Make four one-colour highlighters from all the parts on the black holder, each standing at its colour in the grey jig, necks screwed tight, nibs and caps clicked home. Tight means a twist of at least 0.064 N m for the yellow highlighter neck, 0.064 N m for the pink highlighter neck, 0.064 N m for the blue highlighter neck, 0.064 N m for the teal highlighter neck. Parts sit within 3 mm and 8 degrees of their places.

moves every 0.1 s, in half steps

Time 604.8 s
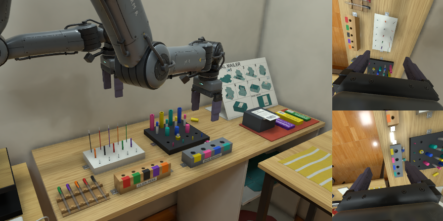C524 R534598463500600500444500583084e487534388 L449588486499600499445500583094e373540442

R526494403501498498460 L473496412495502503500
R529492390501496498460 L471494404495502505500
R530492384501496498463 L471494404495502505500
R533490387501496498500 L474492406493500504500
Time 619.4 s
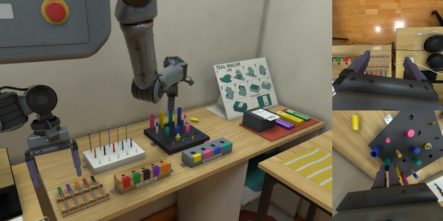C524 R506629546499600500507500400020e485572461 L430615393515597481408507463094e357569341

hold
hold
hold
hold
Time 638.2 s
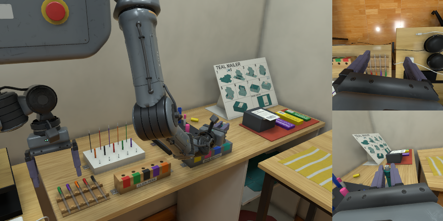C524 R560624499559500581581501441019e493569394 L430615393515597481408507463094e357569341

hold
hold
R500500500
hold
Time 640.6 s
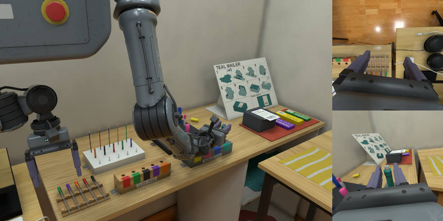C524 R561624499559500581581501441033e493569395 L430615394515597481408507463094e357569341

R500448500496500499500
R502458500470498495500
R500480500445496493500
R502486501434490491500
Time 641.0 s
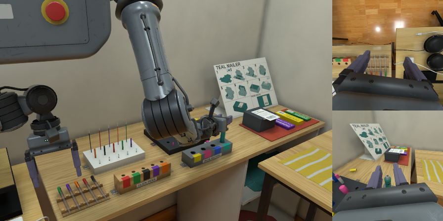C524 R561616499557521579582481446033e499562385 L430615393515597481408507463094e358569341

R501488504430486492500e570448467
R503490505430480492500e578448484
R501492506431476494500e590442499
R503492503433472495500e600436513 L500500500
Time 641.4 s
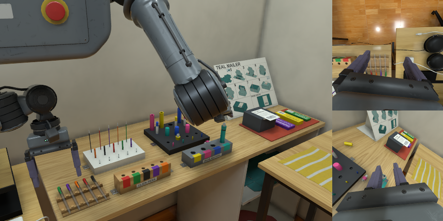C524 R561614500548557567586455477033e517550381 L430615393515597481408507463094e358569341

R503496503436470499500e602438531
R502502501439466502500
R500506498441464504500
R499512496442460508500e576468585
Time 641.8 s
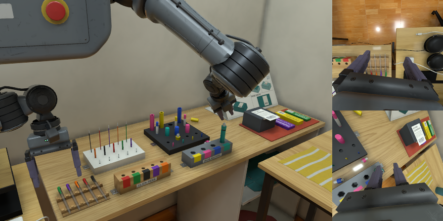C524 R561614500532583545586454523033e538537390 L430615393515597481408507463094e357569341

R499518494443458511500e554496598
R496520493444454515500e548496608
R494522491447454519500
R494524491452454524500e551456619
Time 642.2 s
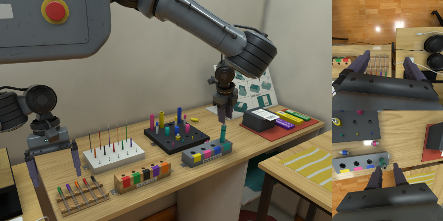C524 R560619498511598516573481566033e550534413 L430615393515597481408507463094e357569341

R492526492457456525500e537458614
R495538495473472517500e515482579
R498548499491492506479
R499538496
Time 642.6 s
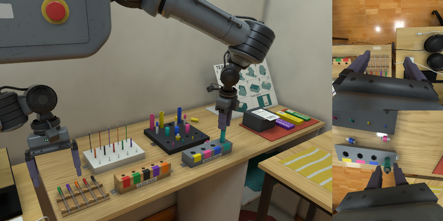C524 R559627497501600500562500579033e554529430 L430615393515597481408507463094e357569341

hold
hold
R500500500
hold
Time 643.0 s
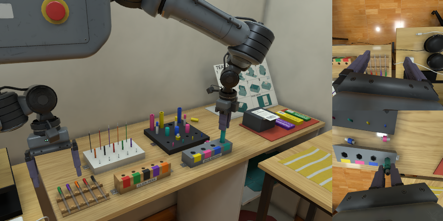C524 R559628497501600500562499579019e554530430 L430615393515597481408507463094e357569341

hold
hold
R500502500500500500490
hold
hold
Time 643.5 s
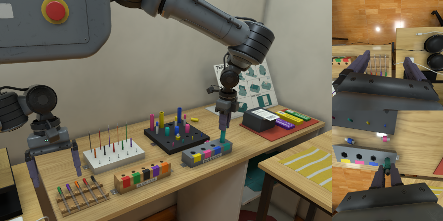C524 R559628497501600501562499579019e554530430 L430615393515597481408507463094e357569341

R498502499499546502500
R498502499499592502500
R498502499499608502500e491518498
R498502499499608502500e500500502
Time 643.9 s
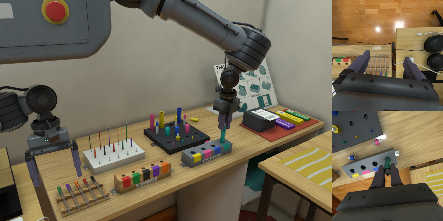C524 R559628497500600500590500544019e552533429 L430615393515597481408507463094e357569341

R498502500498608500500e499502502
R498502500498610500500e498504500
R498502499500610500500e502498500
R498502499500608500500e500500498
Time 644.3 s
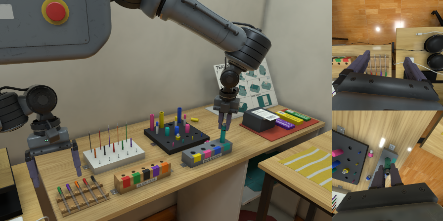C524 R559628497500600500589500454019e552533429 L430615394515597481408507463094e357569341

R498502500500608500500e498502500
R498502500500610502500e500498502
R498502500500610502500e500502500
R498502500500608500500e498504500
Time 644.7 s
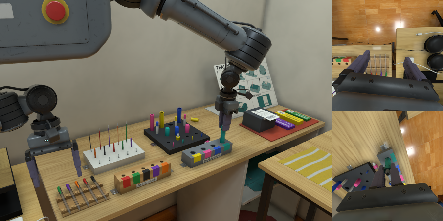C524 R559628497500600500525500403019e552533429 L430615393515597481408507463094e357569341

R498502500500608500500e500498502
R498502500500610500500e498502500
R498502500500610500500e498504500
R498502500500610500500e502498501
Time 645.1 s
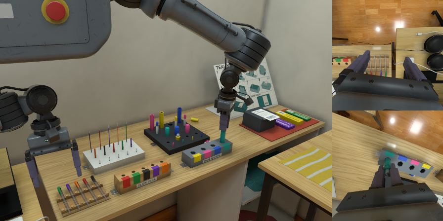C524 R559628497500600500445500416019e552534429 L430615393515597481408507463094e357569341

R498502500500608500500e500502500
R498502500500608500500e498504499
R498502500500608500500e500498502
R498502500500610500500e500500500
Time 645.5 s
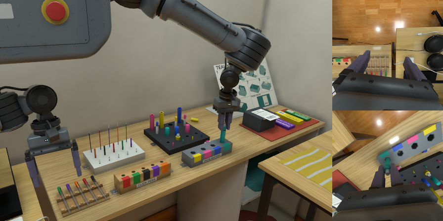C524 R559628497500600500401500484019e552534429 L430615393515597481408507463094e357569341

R500502500500610500500e498504500
R500502500500608500500e500498502
R500502500500610500500e500500500
R500502500500602500510e500502500
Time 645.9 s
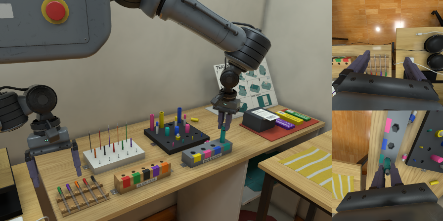C524 R559628497500600500422500562019e552534429 L430615393515597481408507463094e357569341

R498502500500562500500
R500502498500522500500
hold
R500500500
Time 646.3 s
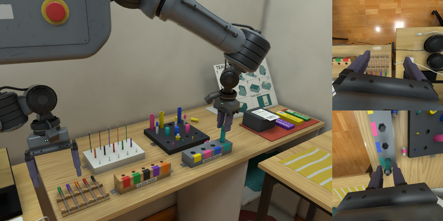C524 R559628497500600500443500582029e552534429 L430615393515597481408507463094e357569341

hold
R500500502500492500500
R500500500500454500500
R500500500500412500500
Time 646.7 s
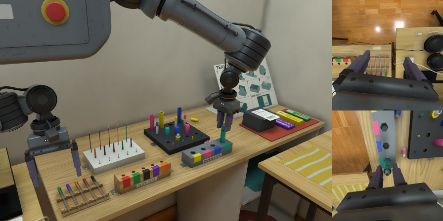C524 R559628497500600500431500572029e552533429 L430615393515597481408507463094e357569341

R500500500500394500500e520456516
R500500500500392502500
R500500500500390502500e511476510
R500500500500390500500e502496501
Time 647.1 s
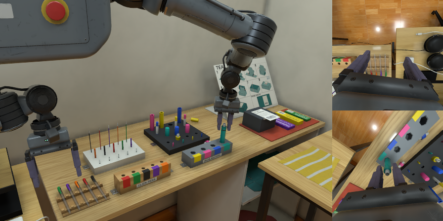C524 R559628497499600500400499498029e556525432 L430615394515597481408507463094e357569341

R500500500500392500500e500498502
R500500500500392500500e500496502
R500500500502392500500e500500498
R500500500502390500500e500502500
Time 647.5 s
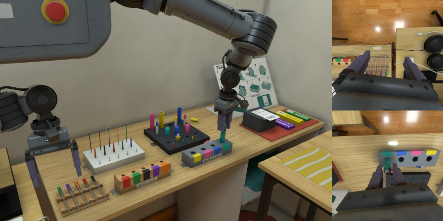C524 R559628497500600500434500425029e556525432 L430615393515597481408507463094e357569341

R500500500500390500500e500500500
R500500500500392500500e500502500
R500500500500392500500e499502496
R500500500500390500500e500502498
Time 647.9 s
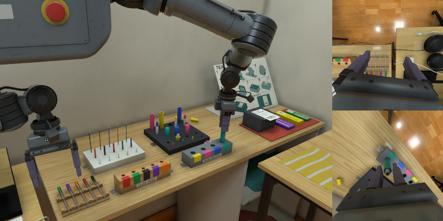C524 R559628497500600500511500401029e556525432 L430615393515597481408507463094e357569341

R500500500500390502500e500498500
R500500500500392502500e500498500
R500500500502392500500e502496500
R500500500502390500500e502498500
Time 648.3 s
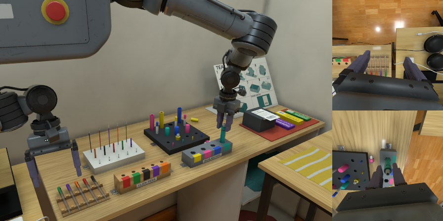C524 R559628497499600500581500441029e556525433 L430615393515597481408507463094e357569341

R500500500500390500500e500500498
R500500500500392500500e498504499
R500500500500392500500e500500498
R500500500500392500500e500500500
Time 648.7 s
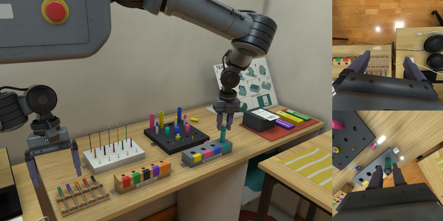C524 R559628497500600500599500510029e556525433 L430615393515597481408507463094e357569341

R500500500500390500500e500498500
R500500500500398502483e502494501
R500500500500438502500
R500500500500478500500
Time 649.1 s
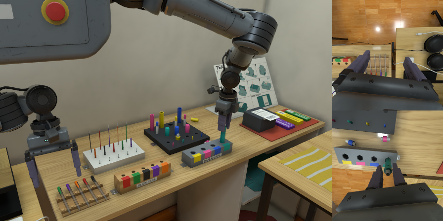C524 R559628497499600500563501578028e556524433 L430615393515597481408507463094e357569341

hold
R500500500
hold
hold
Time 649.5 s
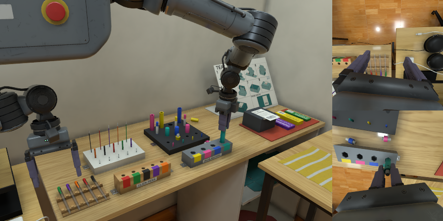C524 R559628497499600500562501579020e557523433 L430615393515597481408507463094e357569341

R500500500500500500490
hold
hold
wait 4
R502498500500548500500
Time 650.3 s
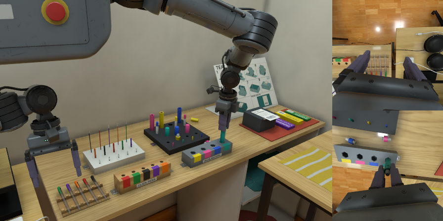C524 R559628497499600500565501576019e557523433 L430615393515597481408507463094e357569341

R502498501501594498500
R502500500501606498500e481544480
R502500500500608500500
R502500500500608500500
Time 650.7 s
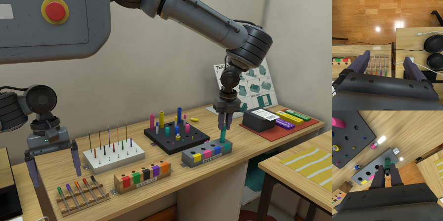C524 R559628497499600500600501504019e553532429 L430615393515597481408507463094e357569341

R500500500500608498500e491516496
R500500500500608498500e500498502
R502500500500608500500e500500502
R500500500500610500500e500502500
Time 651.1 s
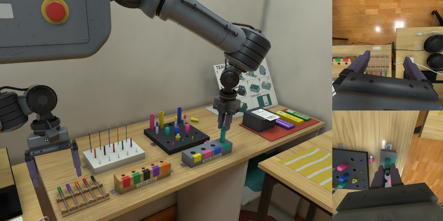C524 R559628497500600501577500437019e552534429 L430615394515597481408507463094e357569341

R500500498500610500500e503496503
R500500500498608500500e499502502
R500500500498608500500e499504502
R500500500500610500500e502496501
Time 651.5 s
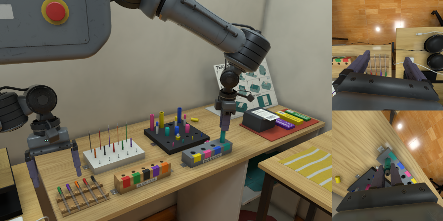C524 R560628497500600500495500400019e552534429 L430615393515597481408507463094e357569341

R500500500500610500500e500500500
R498500500500608500500e498502500
R498500500500608500500e500498502
R500500500500610502500e500500500
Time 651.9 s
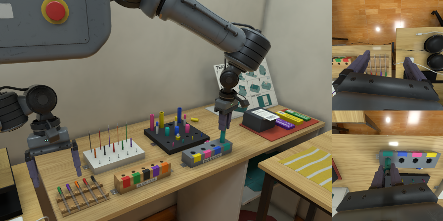C524 R560628497501600500423501437019e552534429 L430615393515597481408507463094e357569341

R500500500500610502500e498504500
R498500500500608502500e502498501
R498500500500608500500e500500500
R500500502500610500500e498504499
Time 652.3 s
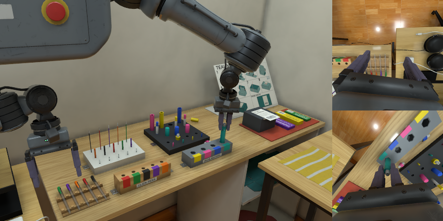C524 R559628497500600500400500504019e552534429 L430615393515597481408507463094e357569341

R500502502502610501500e500498500
R500500502502610501500e504494499
R500500502500602500510e500500500
R500500502500562500500
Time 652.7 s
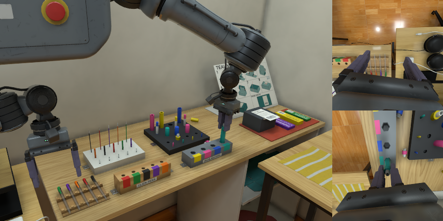C524 R559628497500600500435500576019e552534429 L430615393515597481408507463094e357569341

R500500502502522500500
hold
R500500498500492500500
R500500498500452500500
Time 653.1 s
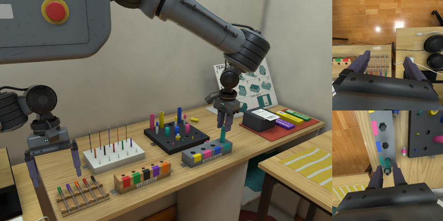C524 R559628497500600500437500577029e551535429 L430615393515597481408507463094e357569341

R500500500500412500500
R500500500500394500500
R500500500500392500500
R500500500500392500500
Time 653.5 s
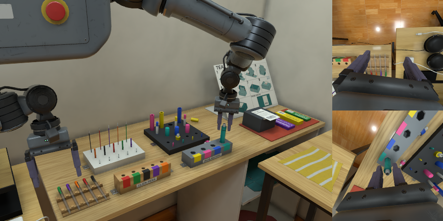C524 R559629497500600500400500509029e555527431 L430615393515597481408507463094e357569341

R500500500500392500500e508482506
R500500500500390500500e500498500
R500500500500390500500e497506497
R500500500500392500500e499502496
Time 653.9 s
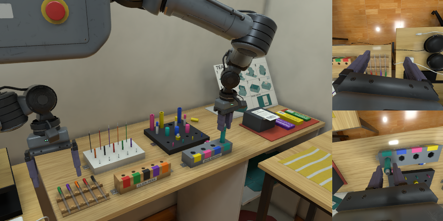C524 R559628497500600500427500432029e556525432 L430615393515597481408507463094e357569341

R500500500500392500500e500500498
R500500500500390500500e500500500
R500500500500390500500e499502496
R500500500500392498500e499504496
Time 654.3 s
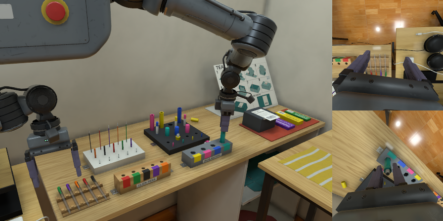C524 R559628497500600500501500400029e556525432 L430615393515597481408507463094e357569341

R500500500500392498500e502494500
R500500500500390500500e502494500
R500500500500390500500e500500498
R500500500500392500500e500500498
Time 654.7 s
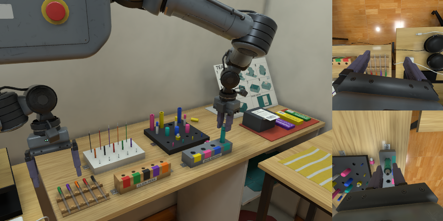C524 R559628497500600500575500433029e556525432 L430615393515597481408507463094e357569341

R500500500500392500500e500500500
R500500500500392500500e500502498
R500500500500392500500e498506500
R500500500500390500500e500502500
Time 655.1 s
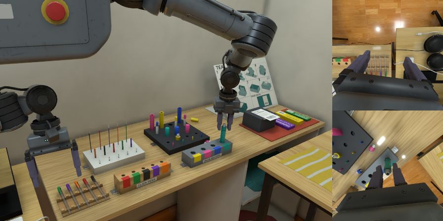C524 R559628497500600500600500510029e556525432 L430615393515597481408507463094e357569341

R500500500500390500500e500498500
R500500500500392500500e500498502
R500500500500398500482e503492503
R500500500500436500500
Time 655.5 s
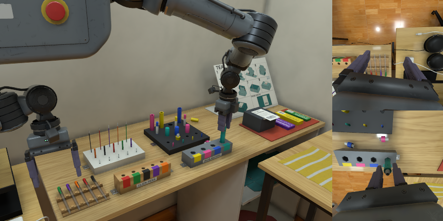C524 R559628497500600500565500576029e556524432 L430615393515597481408507463094e357569341

hold
R500500500
R500500500500500500500
hold
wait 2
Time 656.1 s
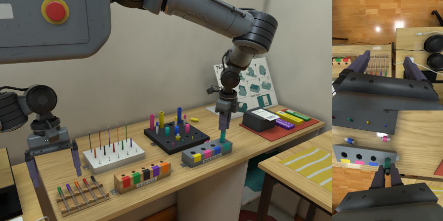C524 R559628497500600500562500579019e556524433 L430615393515597481408507463094e357569341

R500500500500546500500
R500500500500592500500
R500500500500608500500e479546482
R500500500500610500500
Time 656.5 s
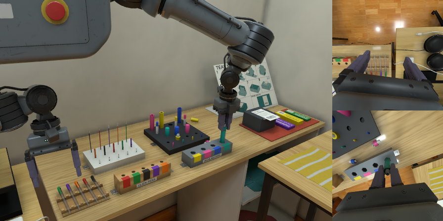C524 R559628497500600500597500524019e554530430 L430615393515597481408507463094e357569341

R500500500500610500500
R500500500500608500500e493516496
R500502500500608500500e502498501
R500500500500608500500e505492503
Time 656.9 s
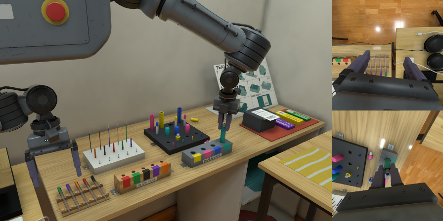C524 R559628497500600500583500445019e552534429 L430615393515597481408507463094e357569341

R500500500500608500500e498502500
R500500500500610500500e498502499
R500500500500610500500e502496500
R500500500500608500500e500502498
